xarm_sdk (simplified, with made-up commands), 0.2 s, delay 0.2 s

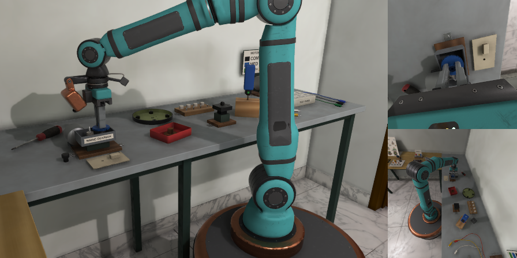R 397 465 90, 0 0 -100, -100 0 0, 16. Camera -589 780 435, 77 -54 -34, -56 -83 2
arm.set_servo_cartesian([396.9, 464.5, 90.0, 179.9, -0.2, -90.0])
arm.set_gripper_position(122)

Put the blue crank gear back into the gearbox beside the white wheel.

arm.set_servo_cartesian([396.9, 464.0, 79.5, 179.9, 0.3, -90.0])
arm.set_gripper_position(0)
